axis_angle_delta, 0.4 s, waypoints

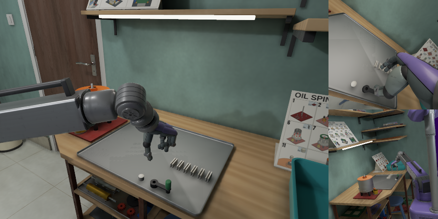R 548 -564 124, 0 1 -100, 100 -9 0, 51, tips 15 15 122, 24 80 123, 6 80 123, -8 31 78, -18 32 70. Base. Camera 138 -869 484, 76 52 -39, 58 -81 3

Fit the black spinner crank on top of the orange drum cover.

position: -1.6 -5.4 -3.6; rotation: -0.64 -0.27 -0.72 0.5; gripper: 5.1; thumb: 0.0 0.0 0.0; index: 0.0 0.0 0.0; middle: 0.0 0.0 0.0; ring: 0.0 0.0 -0.1; little: 0.0 0.0 0.1
base: 0.0 0.0 0.0
